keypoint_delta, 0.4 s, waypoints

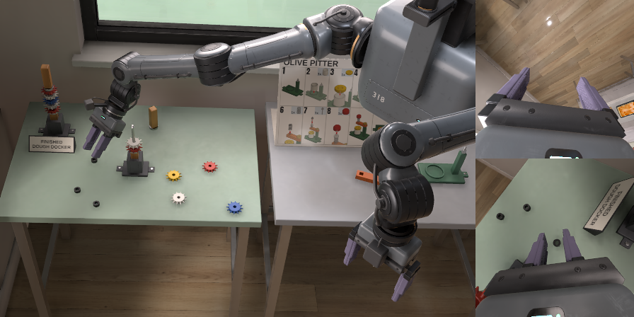R -337 1341 1309, -45 77 -45, -70 0 71, 33. L 308 929 632, 0 100 0, 72 0 -69, 94. Base. Camera 1390, 5 72 70, 100 -7 0

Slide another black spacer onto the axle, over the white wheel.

R499531498 L500500500
